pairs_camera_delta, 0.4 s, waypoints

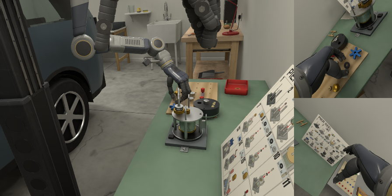R 5 -69 245, 8 91 42, 99 -4 -11, 96, tips 15 -12 123, 21 106 124, 4 106 125, -13 107 122, -28 104 102. L 135 -5 938, 10 91 40, -77 -19 61, 36, tips 15 -21 125, 23 -71 125, 6 -72 126, -10 -40 66, -21 -39 59. Base. Camera 1288, -8 -91 -42

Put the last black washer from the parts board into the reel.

L: position x=+1 y=+14 z=+6 rotation rx=+0.4 ry=-0.2 rz=+0.4 thumb thumb_x=-1 thumb_y=-1 thumb_z=+0 index index_x=+0 index_y=+0 index_z=+0 middle middle_x=+0 middle_y=+0 middle_z=+0 ring ring_x=+0 ring_y=+0 ring_z=+0 little little_x=+0 little_y=+0 little_z=+0 | base forward=+0 left=+0 turn_left=+0.0
